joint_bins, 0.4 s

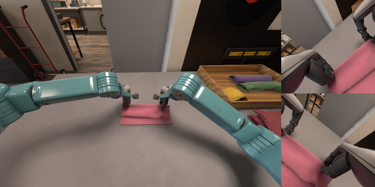R joints 61 27 -50 111 30 -95 58, 549 -108 872, -2 9 -100, 100 -1 -3, 4, tips 17 30 125, 22 49 125, 8 49 125. L joints 92 30 -89 106 47 -74 79, 557 64 872, -3 -9 -100, -100 7 2, 0, tips 16 -31 124, 21 -46 124, 6 -45 124. Torso joints 226. Base. Head 0 43. Camera 185 0 1285, 73 0 -68, 0 -100 0

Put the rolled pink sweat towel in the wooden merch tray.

116 141 123 152 89 158 132 0 128 128 128 128 128 128 128 127 129 122 137 123 153 72 130 148 0 128 128 128 128 128 128 128 128 128 128 128 128 128 128 128
